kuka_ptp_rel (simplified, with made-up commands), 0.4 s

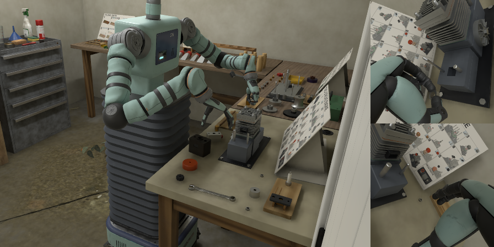R joints 21 47 -15 127 76 -100 51, 421 -220 193, 0 0 -100, 91 42 0, 81, tips 13 -10 103, 18 89 104, 4 89 105. L joints 26 50 -29 116 77 -79 28, 436 185 144, -1 0 -100, -74 67 0, 3, tips 15 -27 90, 15 -48 91, 5 -37 53. Torso joints 322. Base. Camera 817 -1274 694, -41 82 -41, 89 46 3

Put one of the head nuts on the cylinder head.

R: PTP_REL {A1 -0.37, A2 0.18, A3 0.40, A4 0.06, A5 0.30, A6 0.36, A7 -0.53}
L: PTP_REL {A1 14.67, A2 -9.65, A3 -6.12, A4 -7.63, A5 2.16, A6 -7.30, A7 5.12}
L: GRIP(0.0)
